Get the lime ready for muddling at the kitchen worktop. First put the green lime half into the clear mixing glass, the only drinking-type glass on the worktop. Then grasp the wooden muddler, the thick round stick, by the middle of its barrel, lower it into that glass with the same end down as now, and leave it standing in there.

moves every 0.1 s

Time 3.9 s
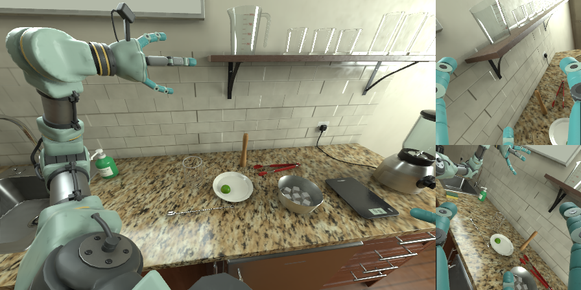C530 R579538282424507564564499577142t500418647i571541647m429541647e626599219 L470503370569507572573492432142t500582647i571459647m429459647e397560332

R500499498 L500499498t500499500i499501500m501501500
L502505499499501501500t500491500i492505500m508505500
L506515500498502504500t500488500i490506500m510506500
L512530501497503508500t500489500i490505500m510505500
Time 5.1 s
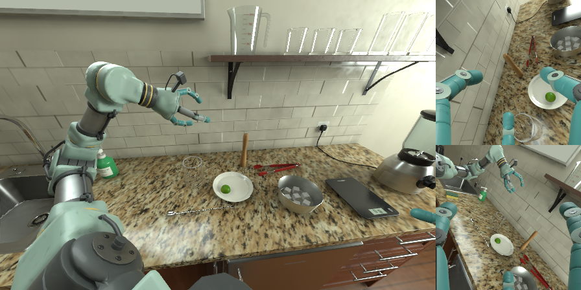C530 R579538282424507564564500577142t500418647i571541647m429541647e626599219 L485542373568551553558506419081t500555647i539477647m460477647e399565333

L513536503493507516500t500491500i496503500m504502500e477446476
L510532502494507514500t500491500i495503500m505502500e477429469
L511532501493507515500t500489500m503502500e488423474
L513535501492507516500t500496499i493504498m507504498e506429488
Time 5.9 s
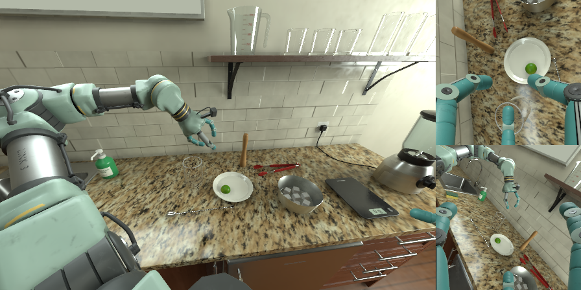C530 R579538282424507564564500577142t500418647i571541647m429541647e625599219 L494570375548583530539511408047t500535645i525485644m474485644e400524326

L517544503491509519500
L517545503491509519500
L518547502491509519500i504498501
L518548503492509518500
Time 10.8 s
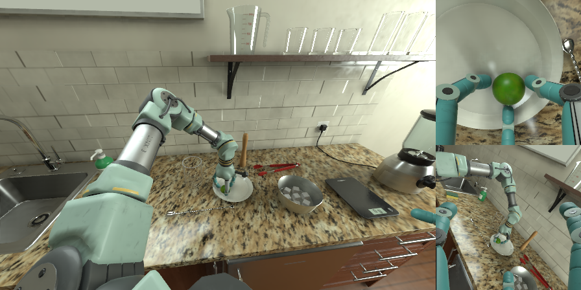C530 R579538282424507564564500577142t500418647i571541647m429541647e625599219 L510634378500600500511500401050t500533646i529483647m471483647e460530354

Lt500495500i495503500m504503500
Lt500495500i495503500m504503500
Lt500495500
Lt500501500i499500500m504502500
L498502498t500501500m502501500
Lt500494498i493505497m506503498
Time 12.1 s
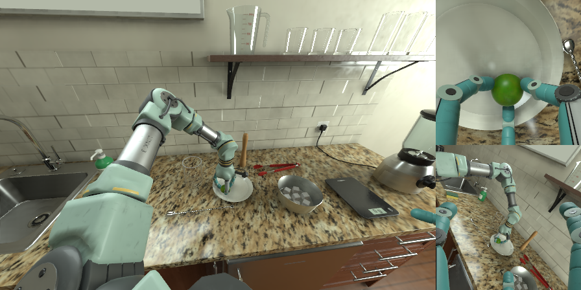C530 R579538282424507564564500577142t500418647i571541647m429541647e625599219 L510634378501600500511500401039t500527646i525485646m477487645e460530354

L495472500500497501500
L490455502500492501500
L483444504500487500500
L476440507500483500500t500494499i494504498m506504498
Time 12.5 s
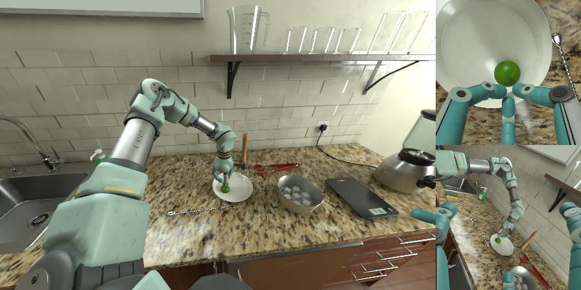C531 R579538282424507564564500577142t500418647i571541647m429541647e625599219 L507622379500600500518500402007t500514641i508495639m491495639e455522350

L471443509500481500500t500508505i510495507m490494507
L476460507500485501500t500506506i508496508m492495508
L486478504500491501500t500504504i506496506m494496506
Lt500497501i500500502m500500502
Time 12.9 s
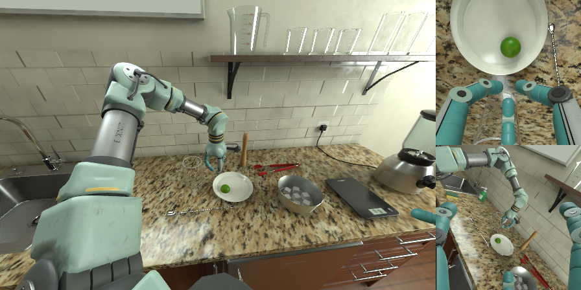C530 R579538282424507564564499577142t500418647i571541647m429541647e626599219 L499607382500600500535500406020t500519647i515491646m484491646e448515346

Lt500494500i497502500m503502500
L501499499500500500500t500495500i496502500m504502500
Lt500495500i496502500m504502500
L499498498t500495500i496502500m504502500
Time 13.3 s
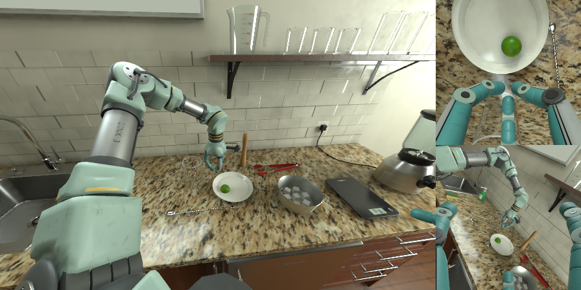C531 R579538282424507564564500577142t500418647i571541647m429541647e625599219 L499607382500600500536500407011t500513647i512493646m488493646e447514346

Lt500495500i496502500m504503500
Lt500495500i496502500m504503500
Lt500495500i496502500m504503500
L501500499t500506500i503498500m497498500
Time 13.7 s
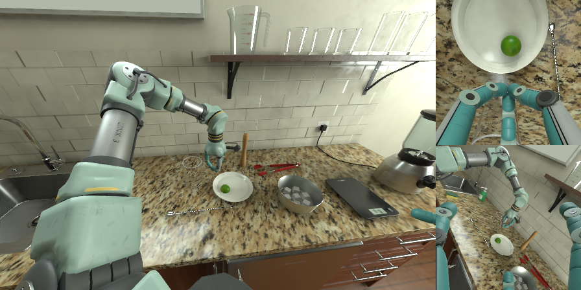C531 R579538282424507564564500577142t500418647i571541647m429541647e625599219 L499606382500600500536500407001t500507647i508495647m492495647e447514346

L504504498500502500500t500515500i511494500m489493500
L509511496500505500500t500519500i519490500m482489500
L516520493500511500500t500523500i521488500m479488500
L520528492500515500500t500517500i516491500
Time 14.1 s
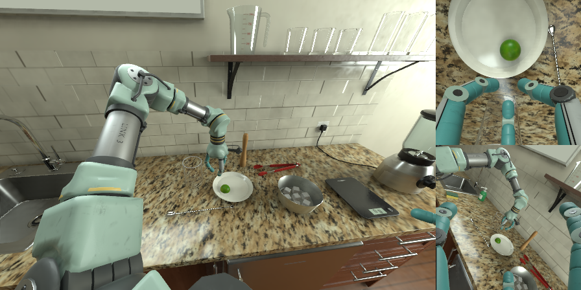C530 R579538282424507564564500577142t500418647i571541647m429541647e625599219 L502610381500600500531500405037t500526647i523487647m477486647e450516347

L521535492500518500500
L519538493500516499500
L514537494500511499500
L509532495501506499500
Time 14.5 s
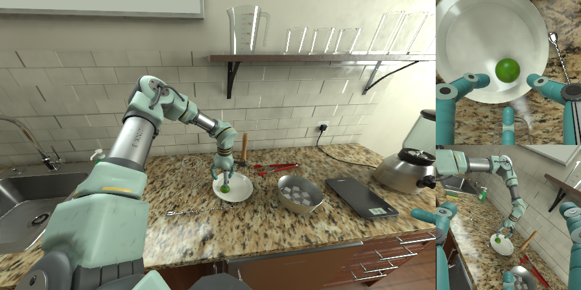C531 R579538282424507564564500577142t500418647i571541647m429541647e625599219 L508623379500600500513500401058t500537647i532481647m468482647e457523351

L504525497
L501517498
L499509499
hold
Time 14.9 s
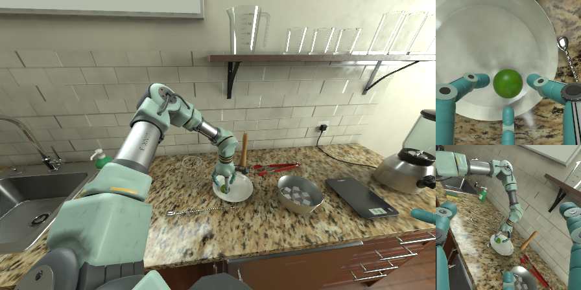C531 R579538282424507564564500577142t500418647i571541647m429541647e625599219 L510630378500600500511500401058t500537647i532481647m468482647e460527353

L499500499
hold
hold
L500500499
L500502499
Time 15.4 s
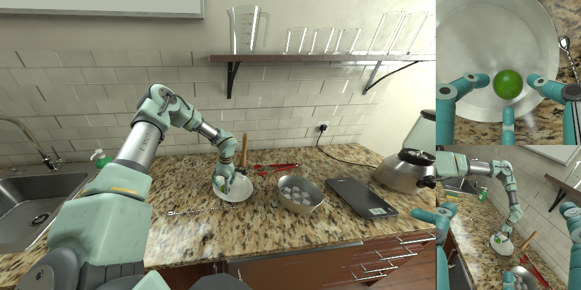C531 R579538282424507564564500577142t500418647i571541647m429541647e625599219 L510631378500600500511500401058t500537647i532481647m468482647e460527353

L500504499
L500505499499500500500
L500506499
L500506499
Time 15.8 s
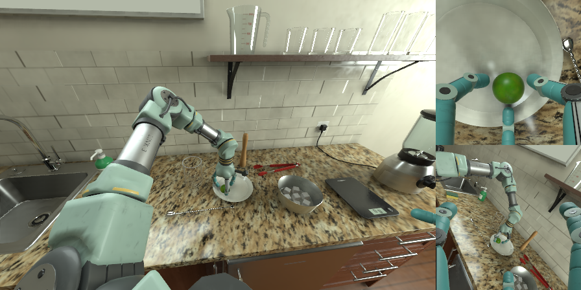C531 R579538282424507564564500577142t500418647i571541647m429541647e625599219 L510633378500600499511499401058t500537647i532481647m468482647e461529353

L500506499
L500505499
L499498498
hold
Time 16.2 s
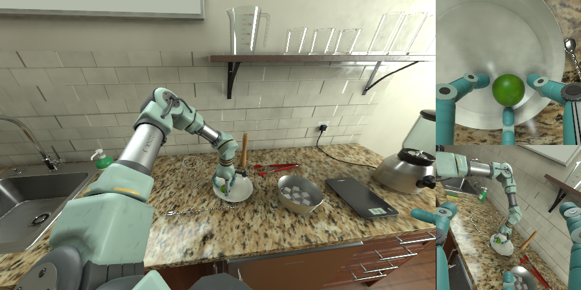C530 R579538282424507564564499577142t500418647i571541647m429541647e625599220 L510634378500600500511500401058t500537647i532481646m468481646e461530354

L499498499
hold
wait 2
L499501499t500494500i496502500m504502500
L499503499
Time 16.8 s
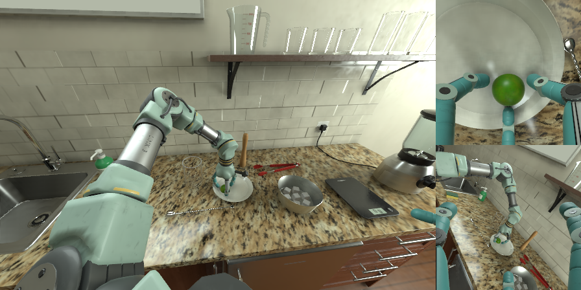C531 R579538282424507564564500577142t500418647i571541647m429541647e625599219 L510634378500600499511499401056t500536647i532482647m469482647e461529353

Lt500494500i496502500m504502500
Lt500494499i496502500m504502500
Lt500494500i496502500m504502500
Lt500494500i496503500m504502500
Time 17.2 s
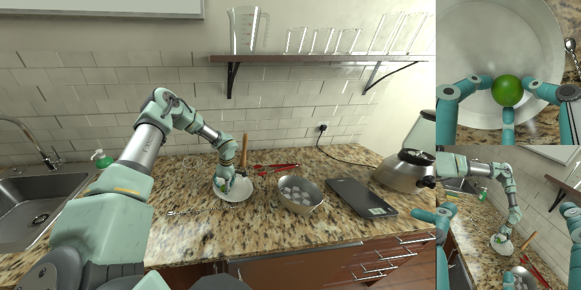C530 R579538282424507564564499577142t500418647i571541647m429541647e625599220 L510634379500600500511500401046t500528647i528484646m471484646e461530354

Lt500495500i496502500m504502500
Lt500500499i501500500m504502500
Lt500497499i497503499m503502499
Lt500492497i491506497m509505497
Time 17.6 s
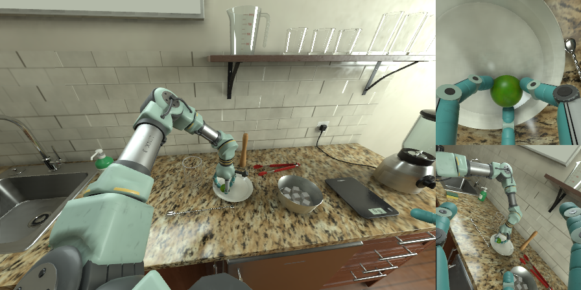C530 R579538282424507564564500577142t500418647i571541647m429541647e625599219 L510634379500600500511500401043t500526647i527484646m474485646e461530354

Lt500487495i485509494m514508494
Lt500487495i484509494m514508494
hold
L499501498
L498495498t500489496
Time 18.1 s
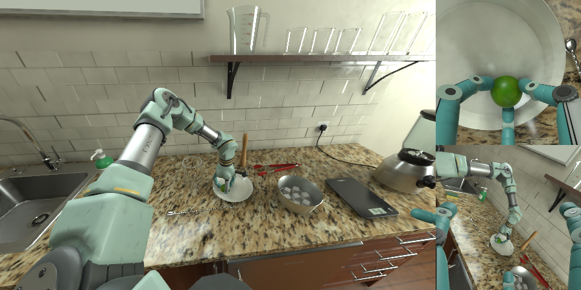C530 R579538282424507564564500577142t500418647i571541647m429541647e625599219 L510634378500600500511500401039t500524646i525485646m475485645e461530354

L498488499
L497476500500499500500
L495465500500498500500
L490455501500494500500
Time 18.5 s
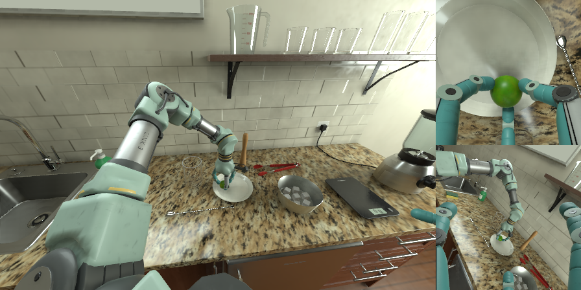C531 R579538282424507564564500577142t500418647i571541647m429541647e625599219 L509626378500600500512499401039t500524646i525485646m475485645e459526352

L484449503500490501500
L477445506500484501500
L472445508500481501500
L468448510500479500500
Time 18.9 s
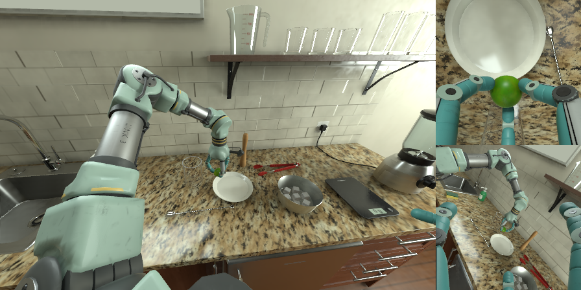C531 R579538282424507564564500577142t500418647i571541647m429541647e625599219 L502608381500600500530500405039t500524646i525485646m475485645e451516347

L464453511500478500500
L461457512500478500500
L458460513500478501500
L455463514500478501500
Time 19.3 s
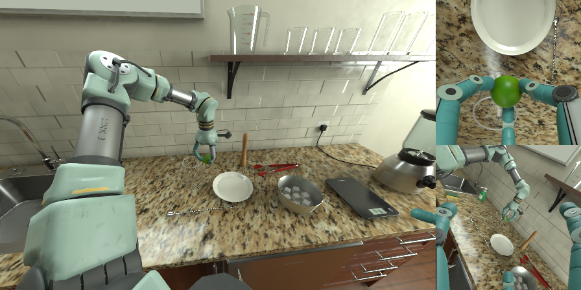C531 R579538282424507564564500577142t500418647i571541647m429541647e625599219 L488594386500600500554500416039t500524646i525485646m475485645e441509341

L453467515500479501500
L454475514500482501500
L458485513500486501500
L469498509500491501500
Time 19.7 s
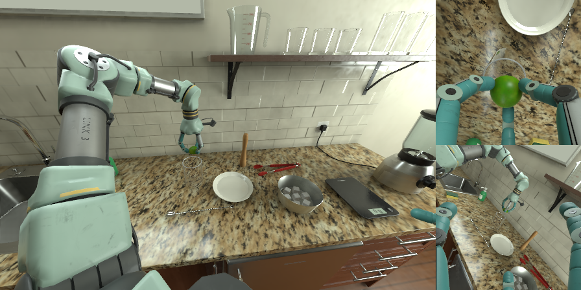C530 R579538282424507564564500577142t500418647i571541647m429541647e625599219 L473586391500600500570500429039t500524646i525485646m475485645e432507337

L481506505500494500500
L492507501
L497504500
hold
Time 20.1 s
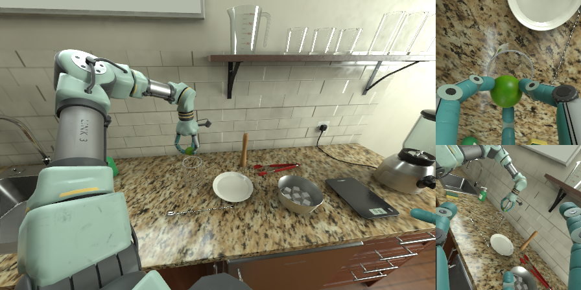C531 R579538282424507564564500577142t500418647i571541647m429541647e625599219 L470589392500600499573499431039t500524646i525485646m475485645e430509337

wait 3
L500498498
L501498497
hold
hold
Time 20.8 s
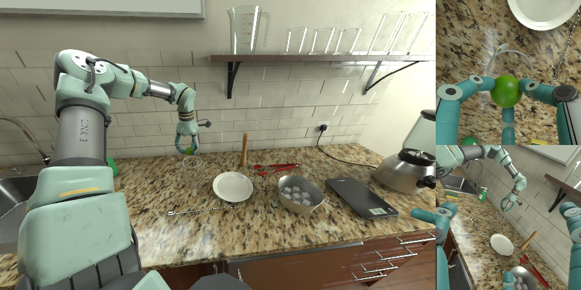C531 R579538282424507564564500577142t500418647i571541647m429541647e625599219 L470589392500600500573500431039t500524646i525485646m475485645e430509337

hold
L501503498
L501509498i485507494m513508495
L501519497
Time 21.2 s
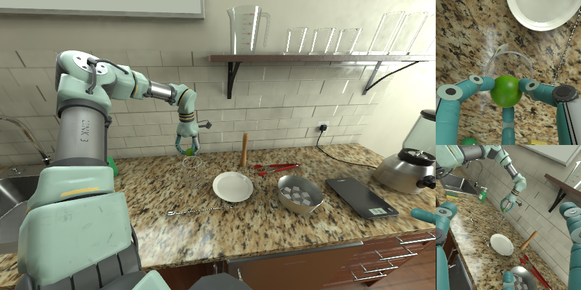C530 R579538282424507564564500577142t500418647i571541647m429541647e625599219 L470590392500600500573500431039t500524646i525485646m475485646e430510338

L501524497501500500500
L501526497
L501523497e501514509
L501518498e501512508
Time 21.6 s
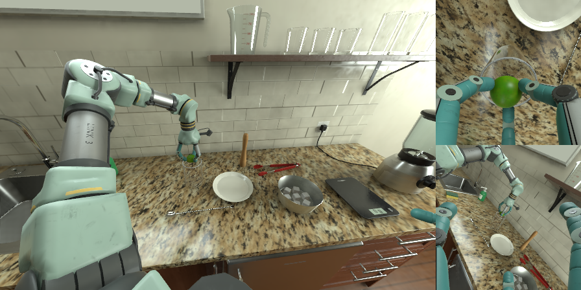C531 R579538282424507564564500577142t500418647i571541647m429541647e625599219 L471599391500600500573500431039t500524646i525484646m475485646e429513340

L500513498e502510507
Le503505504
hold
hold
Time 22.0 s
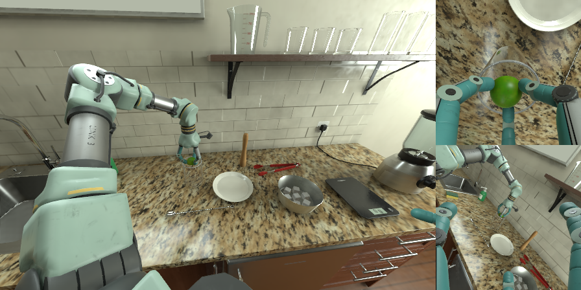C531 R579538282424507564564500577142t500418647i571541647m429541647e625599219 L471602391500600500573500431039t500524646i525484646m475485646e429515341

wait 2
Lt500492497i489507496m510506496
Lt500497499i496502499m504502499
Lt500501500i501500500m499500500
Lt500502500i502499500m498499500
Lt500503500i503498500m497498500
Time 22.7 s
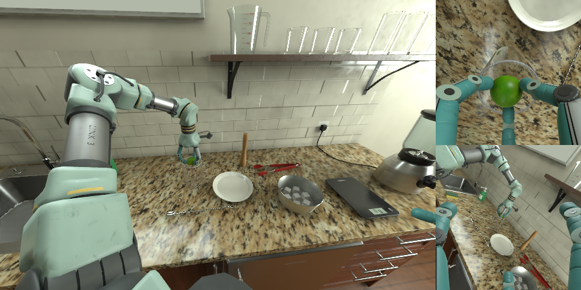C531 R579538282424507564564500577142t500418647i571541647m429541647e625599219 L471602391500600500573500431044t500526646i527483646m473484646e429515341

Li502499500m498499500
Lt500505500
Li499501500m501501500
L501497499i499501500m501500500
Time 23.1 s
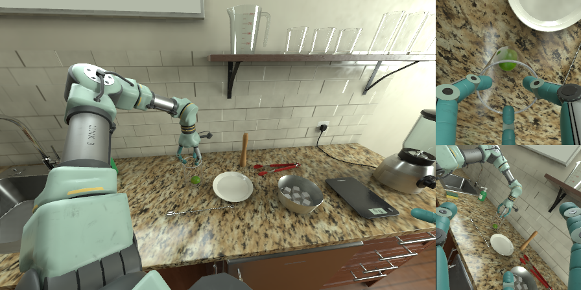C531 R579538282424507564564500577142t500418647i571541647m429541647e625599219 L471602391500600500573500431048t500531646i528483646m472484646e429515341

L504490500t500502500i500501500
L510482503501500500500
L522476508505500496500
L534475513509501491500
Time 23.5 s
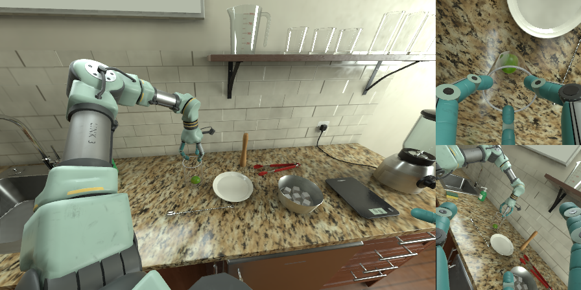C531 R579538282424507564564500577142t500418647i571541647m429541647e626599219 L476597394502600503573501431049t500532646i528484646m472484646e431513340

L540480516513501487500
L540485516515501485500
L536491515516501484500
L534493514516501484500
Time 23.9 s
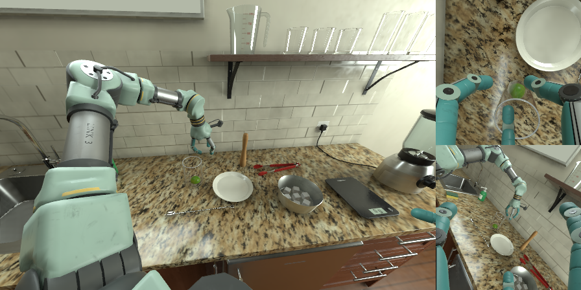C531 R579538282424507564564500577142t500418647i571541647m429541647e625599219 L489592400519596520572500430049t500532646i528484646m472484646e430513340

L532495514516501484500
L532496514517500484500
L532498514517500484500
L533498514517501484500e500512507
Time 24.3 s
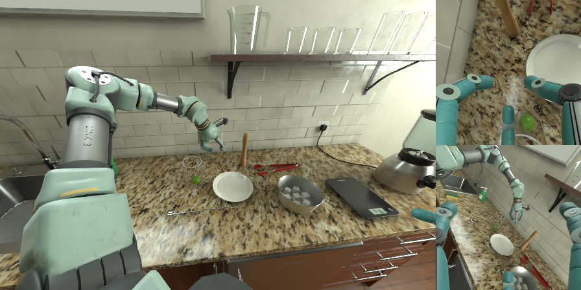C531 R579538282424507564564500577142t500418647i571541647m429541647e626599219 L501591406536586537571500430049t500532646i528484646m472484646e428516341

L534500514516501484500e505513510
L535501515516501484500
L534503515514501485500
L532504514512502487500
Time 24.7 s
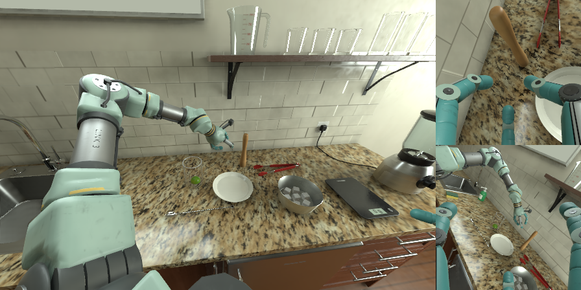C531 R579538282424507564564500577142t500418647i571541647m429541647e625599219 L514592412551570551571500429049t500532646i528484646m472484646e430520344

L526506512509501491500
L519506510507500493500
L510503507
hold
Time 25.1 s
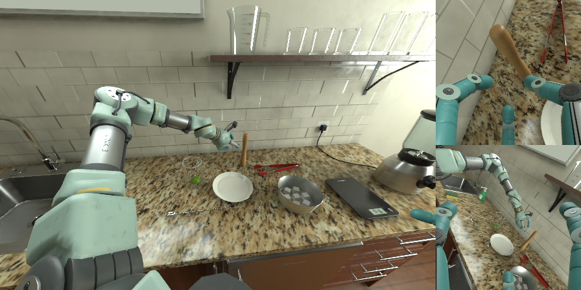C531 R579538282424507564564500577142t500418647i571541647m429541647e625599219 L520594416556562555570500429049t500532646i528484646m472484646e432528348

L500498500
hold
hold
Lt500509500i497502501m503502501
Lt500509501
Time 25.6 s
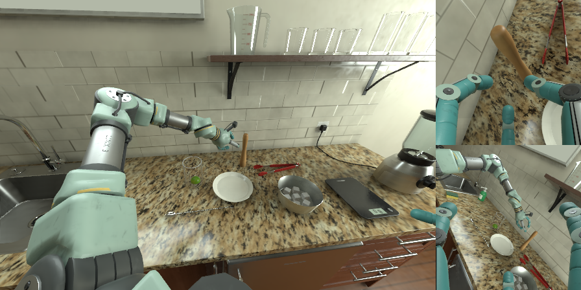C531 R579538282424507564564500577142t500418647i571541647m429541647e625599219 L520594416556562555570500429049t500534646i528484646m473484646e433528348

Lt500509500i497502501m503502501
Lt500508500i497502501m503502501
Li497502501m503502501
Li497502501m503502501
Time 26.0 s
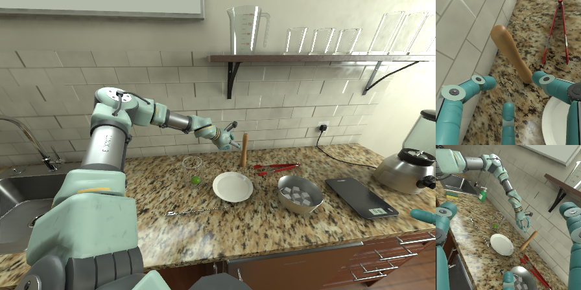C531 R579538282424507564564500577142t500418647i571541647m429541647e625599219 L520594416556562555570500429051t500546647i524486648m476486648e433528348

Li497502501m503502501
Li497502501m503502501
Li496502500m503502501
Li495503500m504502500
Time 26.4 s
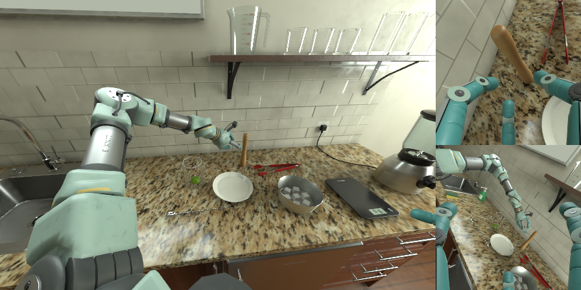C531 R579538282424507564564500577142t500418647i571541647m429541647e625599219 L520594416556562555570500429047t500547647i521488649m479488649e432528348

Li495503499m505503499
Li495503499m506503499
Li494503499m505503499
L501499499i494503498m506504498
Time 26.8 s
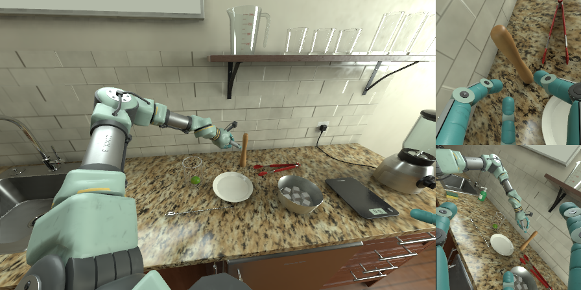C531 R579538282424507564564500577142t500418647i571541647m429541647e625599219 L520594416556562555570500429038t500547647i515492648m485491648e433528348

L504503502
L509508507500501500500
L516515513
L522520518501501500500m501500500
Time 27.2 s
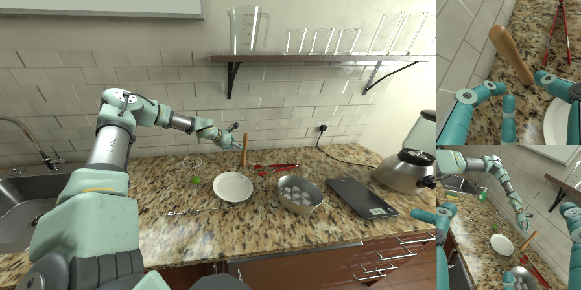C530 R579538282424507564564500577142t500418647i571541647m429541647e625599219 L523597418556562555570500428032t500547647i511494647m489494646e437529350

L525522519
L524521518
L521518515
L517515511
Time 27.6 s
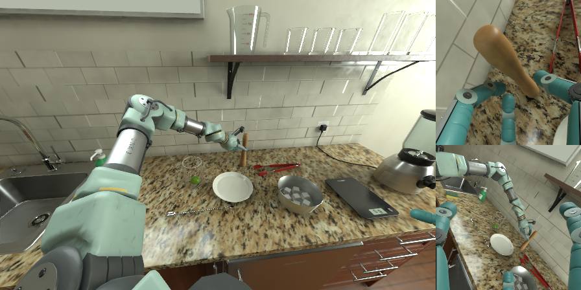C531 R579538282424507564564500577142t500418647i571541647m429541647e625599219 L531604425556562555569500428031t500547647i511494646m490494647e448534354

L514510506
L510506503e521504503
L506502500
hold
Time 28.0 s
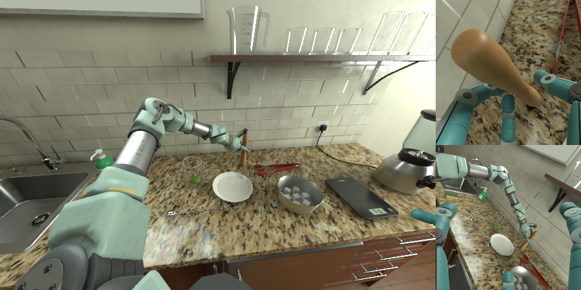C531 R579538282424507564564500577142t500418647i571541647m429541647e625599219 L535608427557562555569500428031t500547647i511494646m490494647e454536355

hold
hold
hold
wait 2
L499500498
